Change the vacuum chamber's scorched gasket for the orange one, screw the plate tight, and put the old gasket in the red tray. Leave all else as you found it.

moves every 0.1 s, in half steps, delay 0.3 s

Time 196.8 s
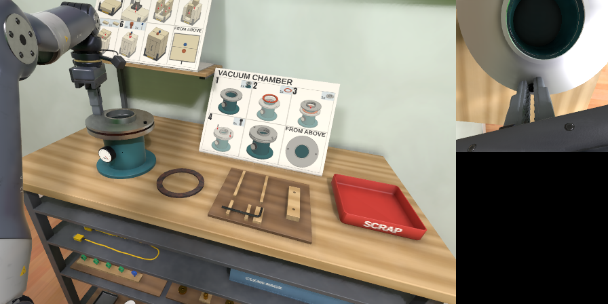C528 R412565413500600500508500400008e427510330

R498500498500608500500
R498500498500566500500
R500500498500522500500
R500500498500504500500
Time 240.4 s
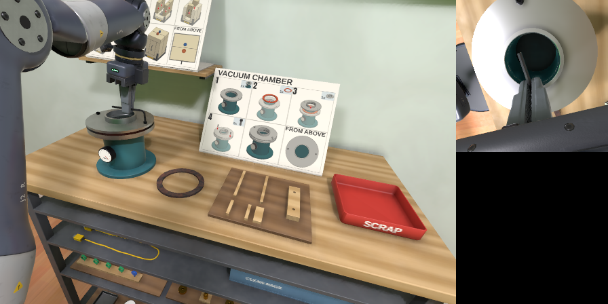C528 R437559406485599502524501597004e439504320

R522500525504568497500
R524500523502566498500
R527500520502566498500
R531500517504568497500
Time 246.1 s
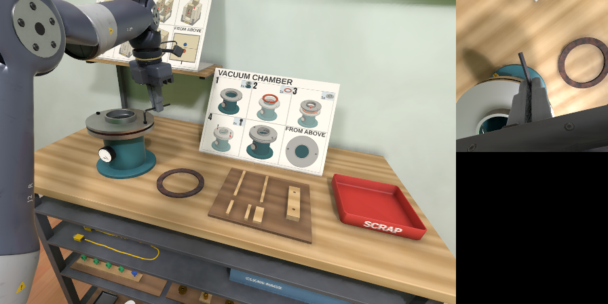C528 R456559413508599511583499445004e441506323

hold
R500504500503500504514
R500504500503500508509
R502502500503500508500
R502498500504500510500
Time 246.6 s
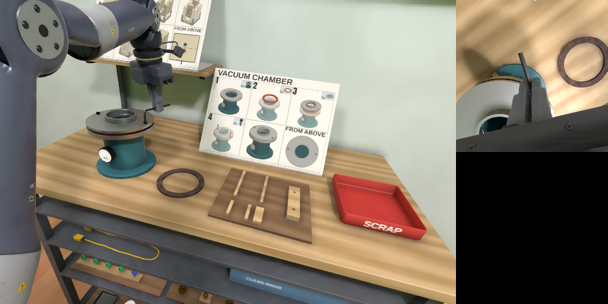C528 R456559413507599510583500445004e441506323

R500500500507500521500
R500500500512502535500
R500500500516502550500
R500498502522500561500
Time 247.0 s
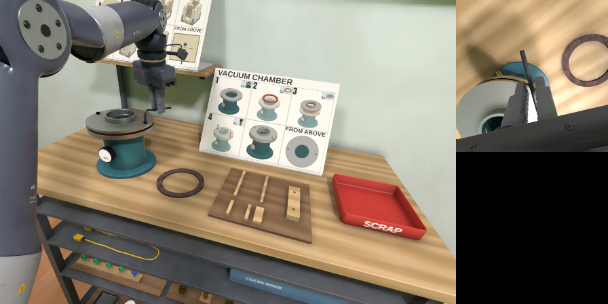C528 R456560414499599513583508445013e442506323

R502498502527500569500
R500496502527500571500
R500496502526500563500
R502496502525500553500
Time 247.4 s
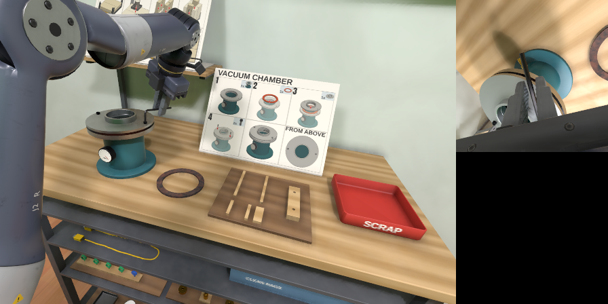C528 R456560414461588526571547448013e448505320

R502496500518500540500
R502498500510500525500
R500498498506500511500
hold
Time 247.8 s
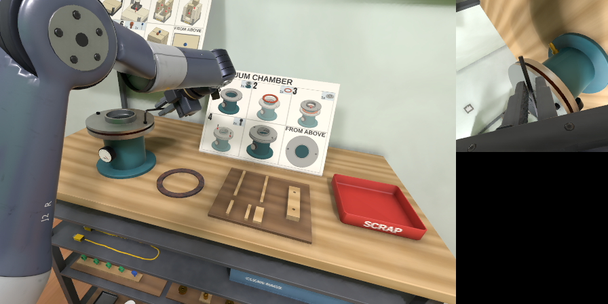C528 R457559415429557541542581460013e457506319

hold
hold
hold
hold
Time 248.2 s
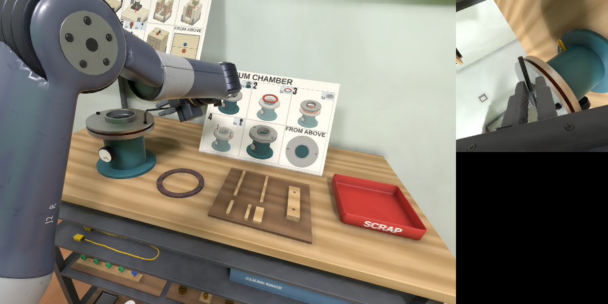C528 R457559415425550543536586463013e459507319

R498500498
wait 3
R500498500500500502487
hold
R500500498
hold
hold
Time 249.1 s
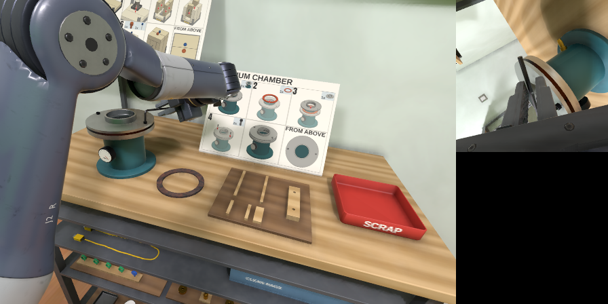C528 R456559415424549543535586463011e459507320

R500502498500500498500
R499500496505500493500
R497494494518500487500
R497492492520500487500
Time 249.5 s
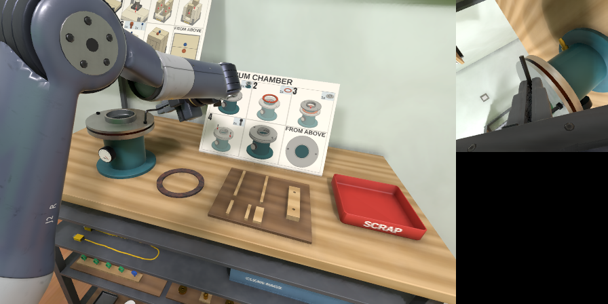C528 R456559415424549543535586463004e459507320

R499494494
R499496496
R500494498
R500490498
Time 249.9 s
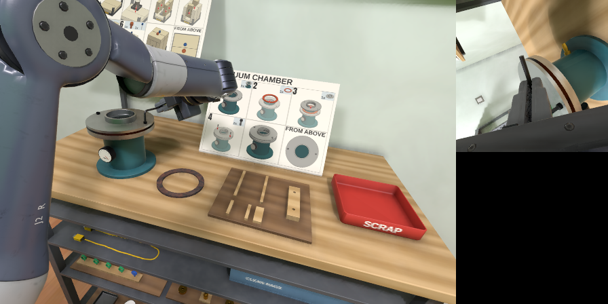C528 R456557414428549549540587472004e457505316

R500488498
R500488498
R500486498
R500488498
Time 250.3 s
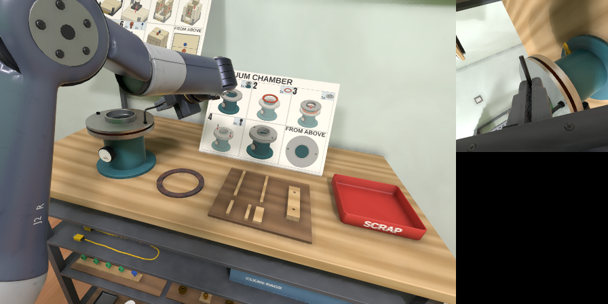C528 R456556414428550548541587472004e456505315

hold
hold
hold
R505482495509500493500
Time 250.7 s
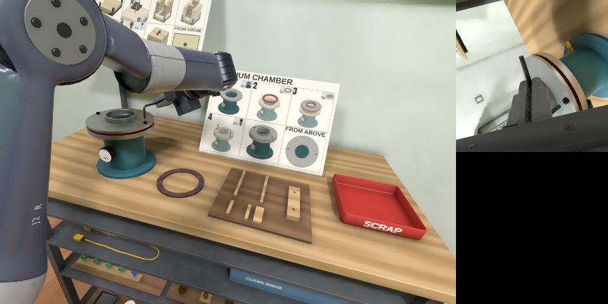C528 R456554414428550548541587472004e456504315

R510466488518498485500
R524456470526498474500
R540456455535500462500
R553468435541498449500
R563490421541496439500
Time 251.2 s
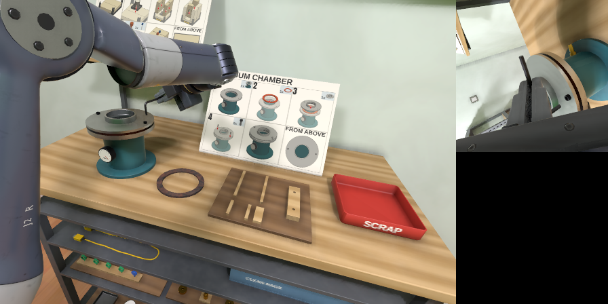C528 R458549412432551552548585480004e455503312

R563508421536492434500
R558518430529486429500
R557532436525482425500
R555542441518478424500
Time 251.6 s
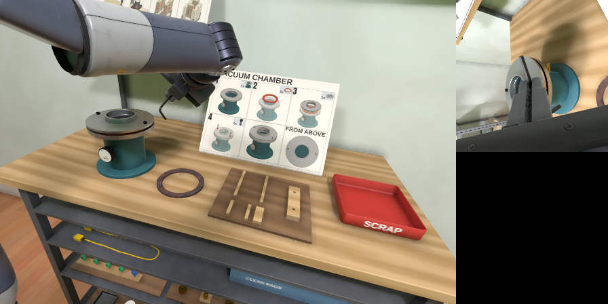C528 R470544397453557568579561504004e446497295

R558552442510474422500
R562558444504472422500
R568564445498470423500
R573568446492468426500
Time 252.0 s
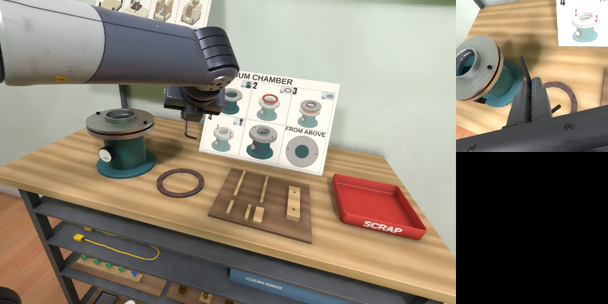C528 R482552383478565573597506524004e438495283

R576570445487468433500
R580572445484468438500
R573576450479466445500
R564584454474464451500
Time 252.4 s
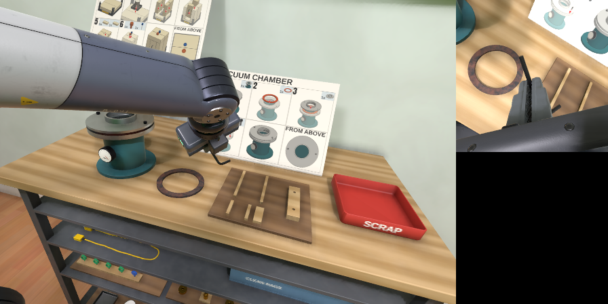C528 R498566371501573568577456546004e435495280

R547586462474466464500
R530584471478470475500
R516566483482478487500
R505544491487486494500
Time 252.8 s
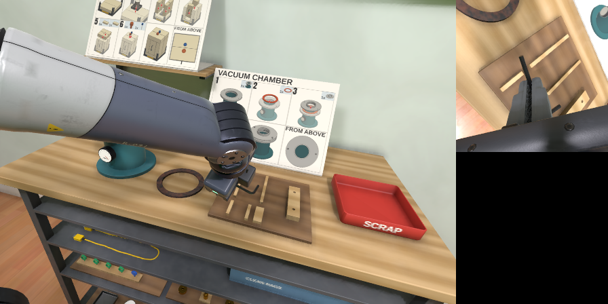C528 R512583360514580558541442571004e440495284

R501528496493492497500
R500514498
R500506500
hold
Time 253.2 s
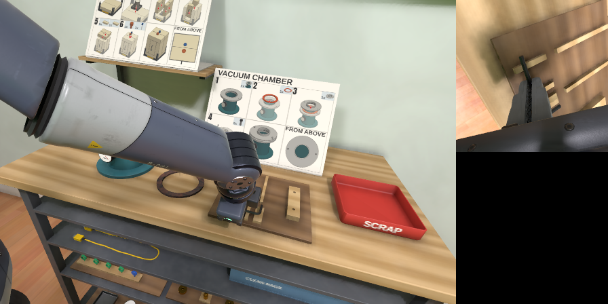C528 R515596356514585550524448582004e449496289

hold
hold
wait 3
R500498502
hold
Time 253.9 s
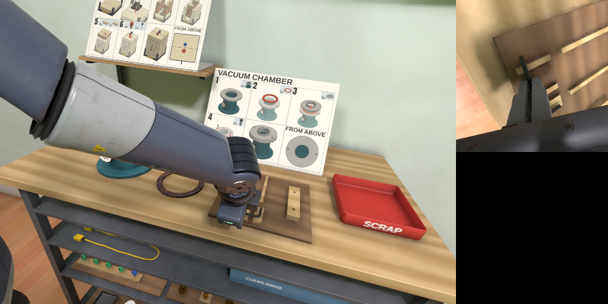C528 R515597356514586550523448582004e450497290

R500500500
hold
R500500500500500500515
R500498500500500500509
R500496500
R500496498
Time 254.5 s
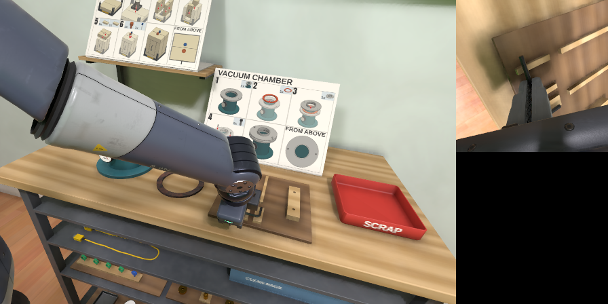C528 R516597356514586550523448582004e450497290

R498496498500502500500
R497486492502510502500
R496472485505524503500
R491458479509542509500
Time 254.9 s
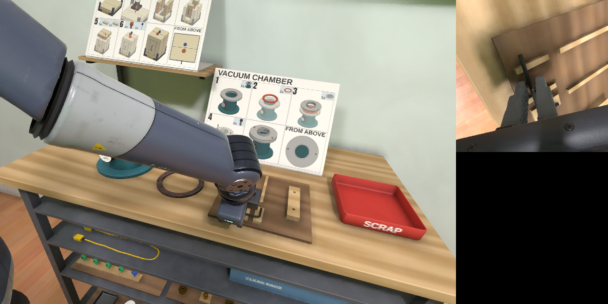C528 R516596356514586550524448582013e450497290

R482452478514560514500
R474456488520572521500
R465464499527578528500
R460478514530576534500
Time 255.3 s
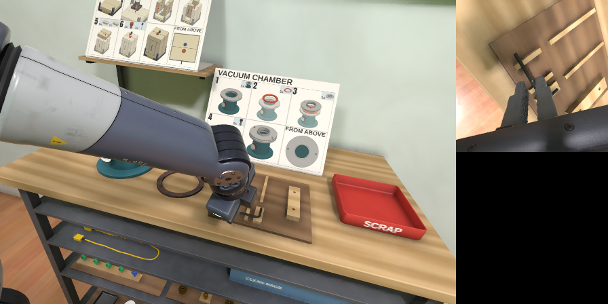C528 R514589353522583550545445571013e442496285

R456492527530572538500
R450506542529570544500
R442516556530566546500
R437520561528558546500
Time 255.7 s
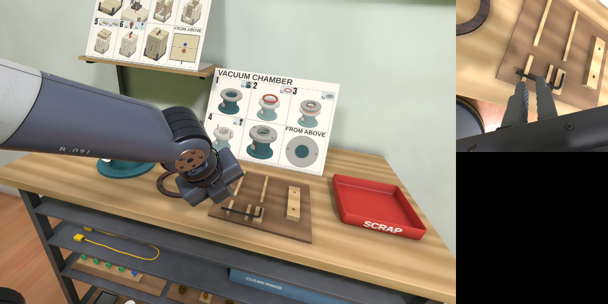C528 R506583354533579551584451522013e430495277

R435522563525552545500
R446520555520538535500
R462514538512522522500
R479506522506510511500
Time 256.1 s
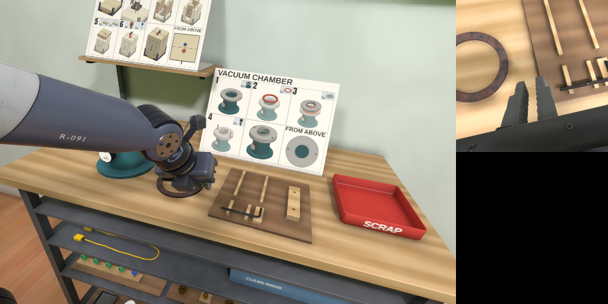C528 R493586366531579553594483471013e432495276

R491502509503504506500
hold
hold
R502500502500500500512
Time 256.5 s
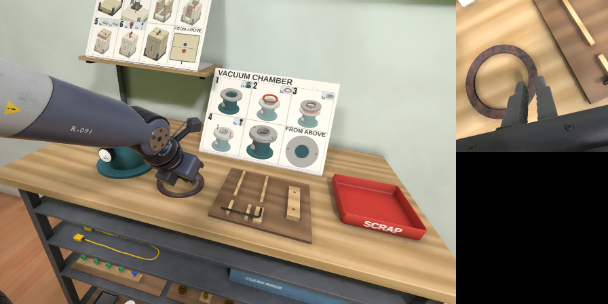C528 R485589374527579555590499456013e435495280

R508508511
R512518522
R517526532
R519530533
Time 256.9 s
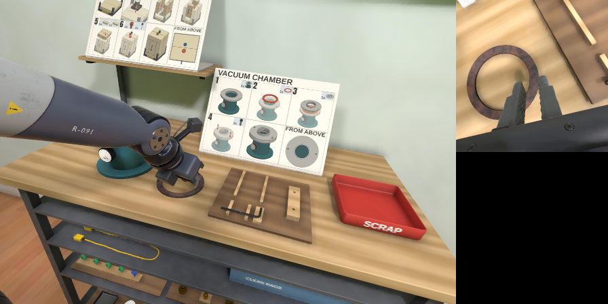C528 R486589374527579555590500456024e435495280

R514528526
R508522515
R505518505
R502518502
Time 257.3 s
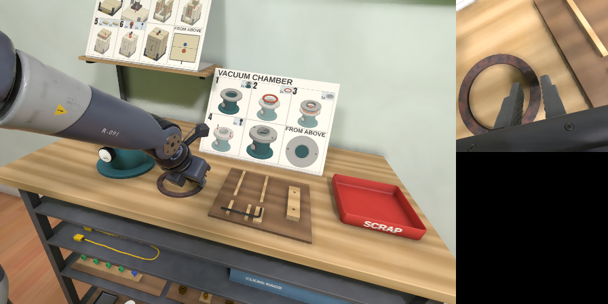C528 R489595381527579555590500456025e440496290

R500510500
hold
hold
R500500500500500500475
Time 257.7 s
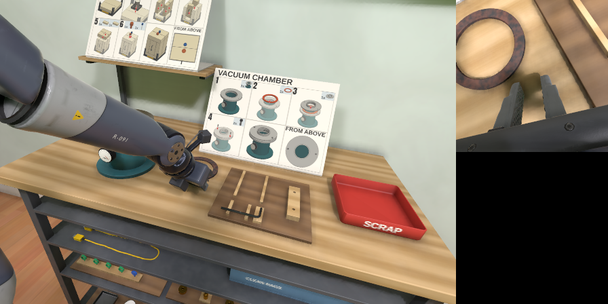C528 R490599382527579555590500456025e443497295

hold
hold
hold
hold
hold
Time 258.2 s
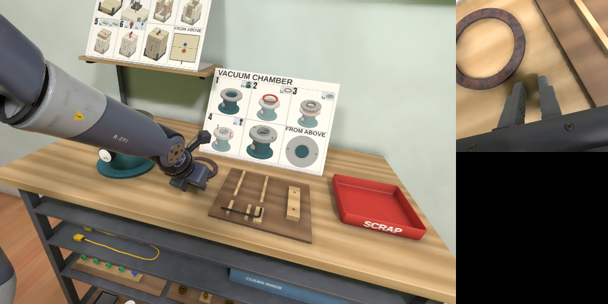C528 R490599382527579555590500456014e443497295

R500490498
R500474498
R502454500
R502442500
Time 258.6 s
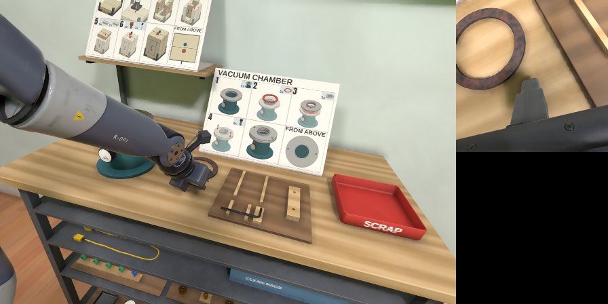C528 R490599382527579555590500456000e443497295

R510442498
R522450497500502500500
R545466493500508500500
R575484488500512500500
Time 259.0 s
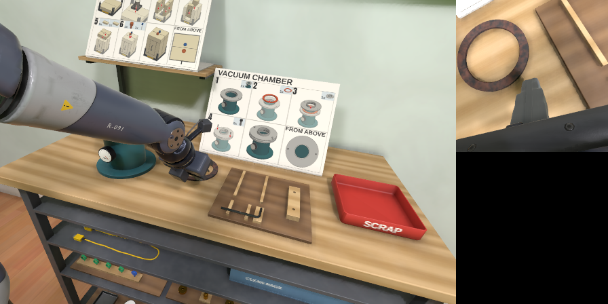C528 R490590382527579555590500456000e440496289

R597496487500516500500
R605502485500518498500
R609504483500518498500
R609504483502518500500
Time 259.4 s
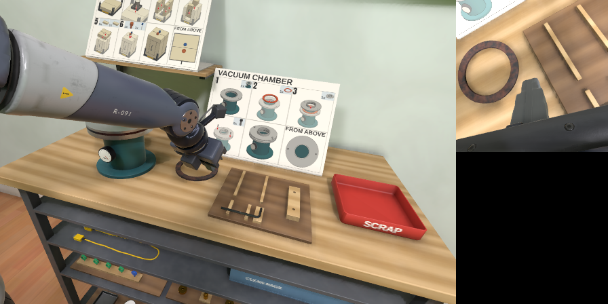C528 R500583381530579554587500451000e440496288

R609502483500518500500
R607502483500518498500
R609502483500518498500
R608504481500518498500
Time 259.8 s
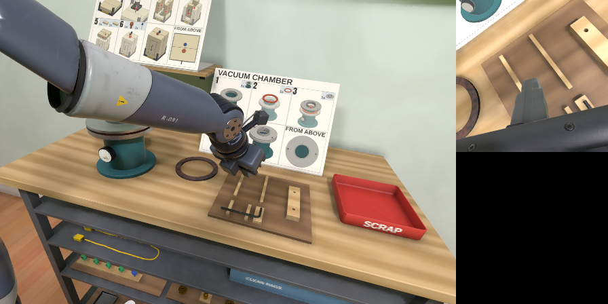C528 R524583377537579550580500440000e450497295

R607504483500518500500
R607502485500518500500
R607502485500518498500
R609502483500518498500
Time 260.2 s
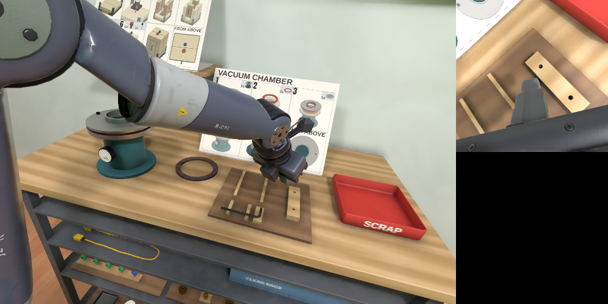C528 R548584373543579544571500430000e462502301

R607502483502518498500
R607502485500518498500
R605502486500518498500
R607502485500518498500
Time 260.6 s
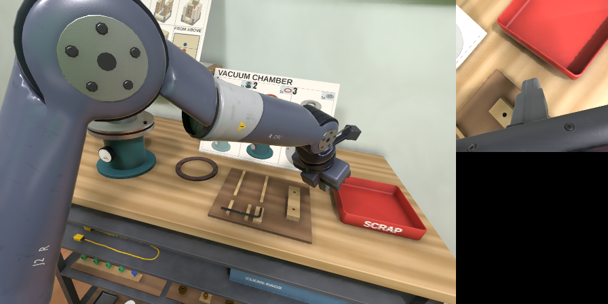C528 R572585370548579538562500421000e476509306

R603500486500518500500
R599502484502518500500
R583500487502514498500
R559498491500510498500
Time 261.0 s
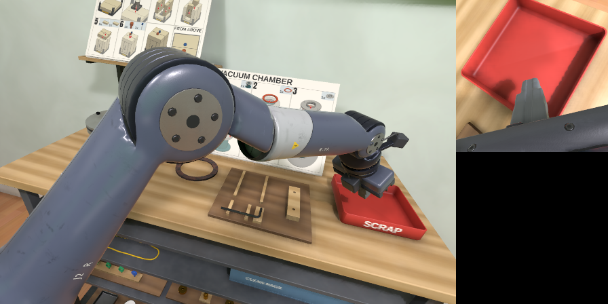C528 R596586366553579531550500414000e491521310

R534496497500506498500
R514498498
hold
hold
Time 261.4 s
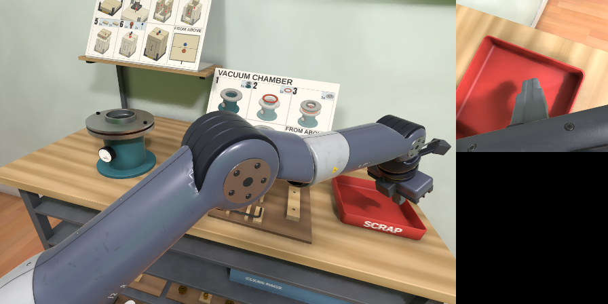C528 R614587364556579525541500409000e505537313

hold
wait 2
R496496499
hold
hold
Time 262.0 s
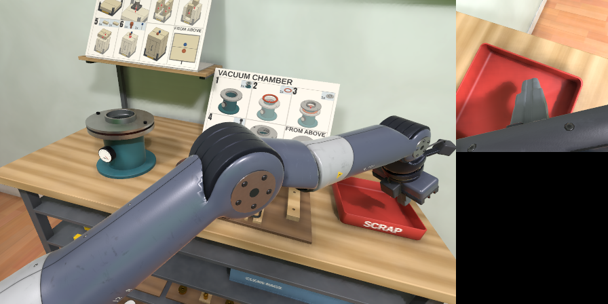C528 R616587363557579525540500408000e506539313

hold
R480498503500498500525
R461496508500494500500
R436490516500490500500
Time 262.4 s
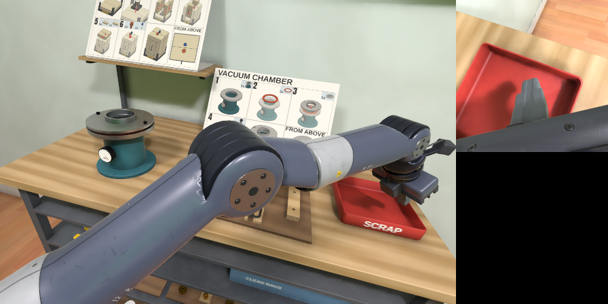C528 R616586363557579525540500408000e506539313

R414492522500486500500
R395492525500482500500
R385492526500482500500
R381492527500480500500
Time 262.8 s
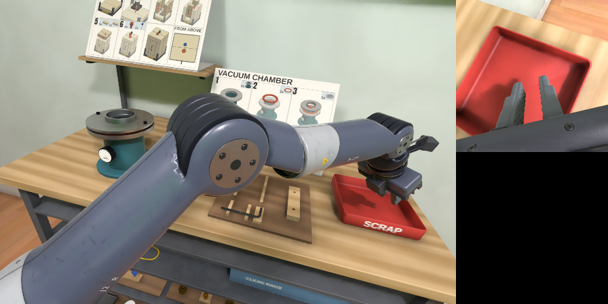C528 R606586366555579528545500411025e500530312

R379494527500480502500
R379496527500480502500
R379498529500480502500
R381500529500480500500
